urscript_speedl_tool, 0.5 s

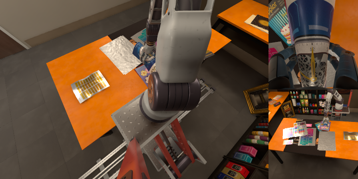R 107 570 516, 0 100 0, -82 0 -58, 71, tips 19 -45 146, 18 42 147, -18 42 147, -18 -42 147. Base. Camera 725, 0 92 40, 100 0 0

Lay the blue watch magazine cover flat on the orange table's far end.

speedl(in_tool([0.000, 0.000, 0.000, 0.00, 0.00, 0.00]), a=5)
rq_move(114)
set_thumb([0.000, 0.000, 0.000])
set_index([0.000, 0.000, 0.000])
set_middle([0.000, 0.000, 0.000])
set_ring([0.000, 0.000, 0.000])
set_base([0.000, -0.040, 0.000])
